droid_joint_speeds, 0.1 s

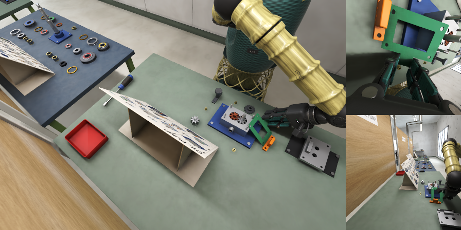R joints 124 -7 59 82 -49 -103 -92, 641 156 44, -17 -58 -80, -23 -76 60, 28. Torso joints 408. Base. Camera 1113 -21 674, -44 -29 -85, -43 90 -8

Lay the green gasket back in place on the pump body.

[0.09, 0.02, 0.04, -0.02, 0.05, -0.08, -0.04, 1.00, 0.001, 0.000, 0.000, 0.00]
